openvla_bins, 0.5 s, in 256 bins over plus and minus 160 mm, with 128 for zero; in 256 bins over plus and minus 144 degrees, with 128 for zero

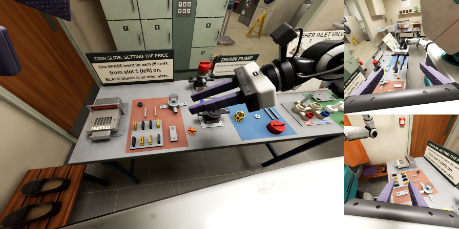R 67 -34 336, -83 25 50, 22 -68 70, 48. L -120 -85 99, 85 7 52, 31 73 -61, 128. Base. Head -13 52. Camera 452, 0 -62 -78

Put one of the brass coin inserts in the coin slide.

74 158 151 131 124 120 96 128 128 128 128 128 128 255 128 128 128 128 128
